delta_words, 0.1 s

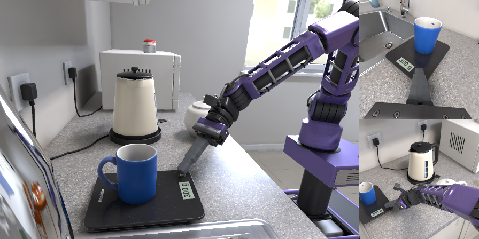R 22 277 474, -57 61 -56, -70 1 72, 0. Camera 317, 1 31 95, 100 -5 0

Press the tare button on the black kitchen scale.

R right 11 up 35 away 11 tipaway 0 open 32
